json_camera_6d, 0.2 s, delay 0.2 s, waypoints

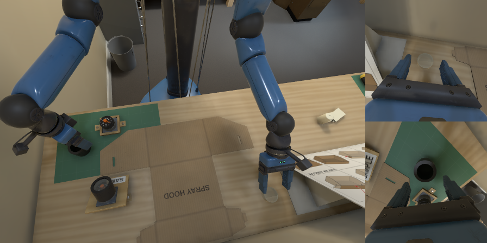R -364 59 575, -5 37 93, -86 -49 15, 84. L 312 220 565, 9 95 29, -99 12 -10, 74. Base. Camera 649, 5 -37 -93
{"right": {"position": [-0.364, 0.059, 0.575], "rotation": [-0.516, 0.788, -0.337, -0.856, -0.494, 0.153], "gripper": 0.084}, "left": {"position": [0.312, 0.220, 0.565], "rotation": [0.128, 0.275, -0.953, -0.988, 0.121, -0.097], "gripper": 0.074}, "base": [0.000, 0.000, 0.000]}

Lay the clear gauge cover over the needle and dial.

{"right": {"position": [-0.364, 0.058, 0.575], "rotation": [-0.516, 0.788, -0.337, -0.856, -0.494, 0.154], "gripper": 0.084}, "left": {"position": [0.312, 0.223, 0.566], "rotation": [0.123, 0.278, -0.953, -0.989, 0.119, -0.093], "gripper": 0.074}, "base": [0.000, 0.000, -0.001]}
